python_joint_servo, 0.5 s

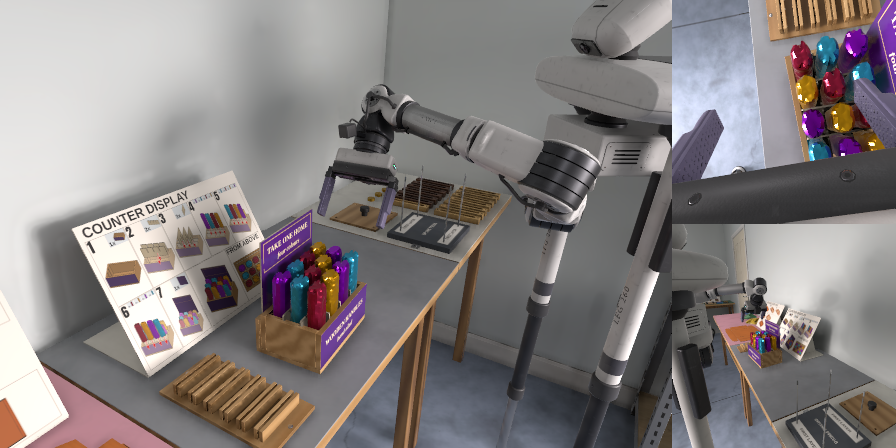R joints -63 114 71 117 94 110 -110, 694 93 285, 31 50 -81, 85 -53 -1, 110. Torso joints 586. Base. Camera 819 915 633, -11 -91 -40, -99 10 3
arm.servo_j([-1.098, 1.985, 1.244, 2.047, 1.635, 1.913, -1.918])
arm.gripper.move(0.110)
torso.move(0.586)
base.move(0.000, 0.000, 0.000)

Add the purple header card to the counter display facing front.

finish()
